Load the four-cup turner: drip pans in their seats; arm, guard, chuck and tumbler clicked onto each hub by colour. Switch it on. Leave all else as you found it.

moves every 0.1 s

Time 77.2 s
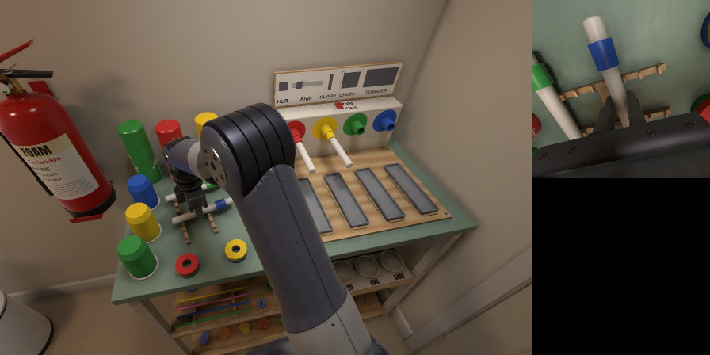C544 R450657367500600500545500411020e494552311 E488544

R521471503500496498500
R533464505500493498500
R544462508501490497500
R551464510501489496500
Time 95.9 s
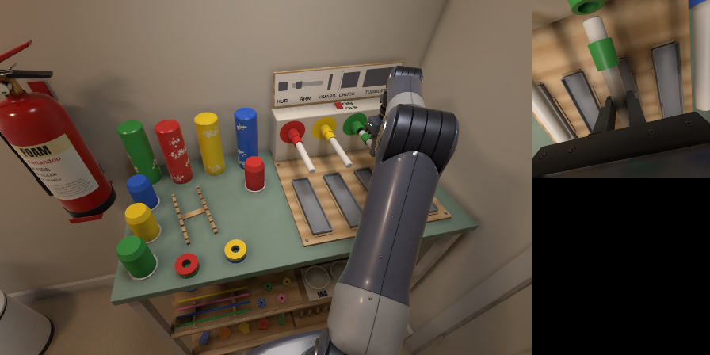C544 R585632407500600500598500521020e555561328 E488544

R499499505
R499499505
R498499505
R498499506
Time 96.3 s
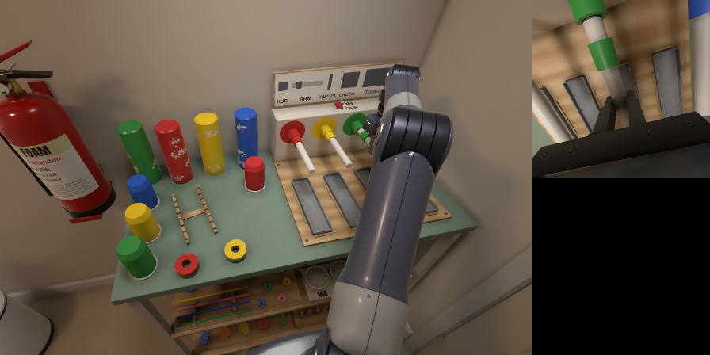C544 R585632409500600500598500521020e555563330 E488544

R497499507
R497499510
R497499510
R498499510
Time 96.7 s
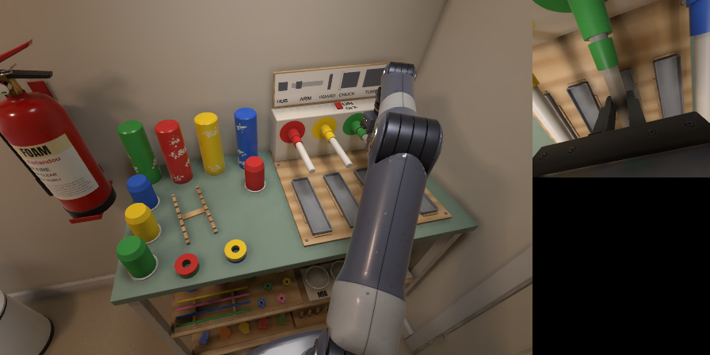C544 R584632414500600500598500521020e555567334 E488544

R498499510
R498499510
R497500512
R497500513
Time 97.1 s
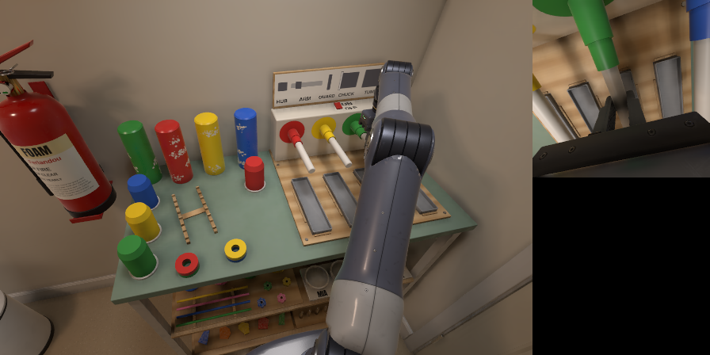C544 R584632416500600497598501521020e556572338 E488544

R497500514
hold
hold
hold
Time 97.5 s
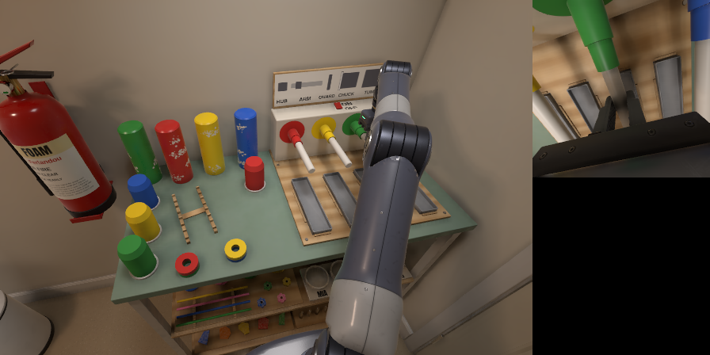C544 R584632416500600496598501521020e556573339 E488544

R498499508
R499499503505500500500
R500499500
R500499498
